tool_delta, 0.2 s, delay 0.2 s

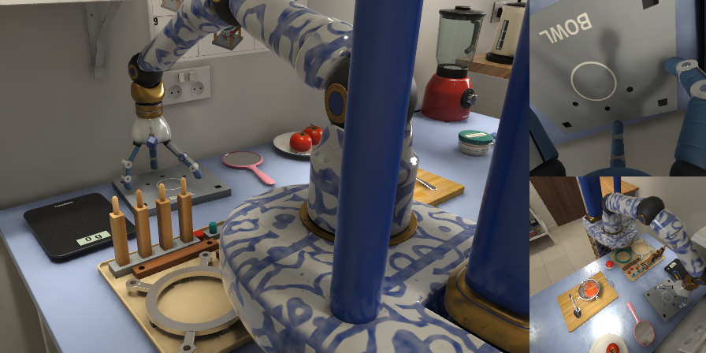R -253 479 1046, 0 100 -1, -96 0 28, 142, tips 0 -111 126, 60 35 146, -60 34 146. Base. Camera 526, 1 42 91, 100 -1 0

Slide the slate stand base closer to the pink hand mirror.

R500534500499500505500t500499500i501500500m499500500
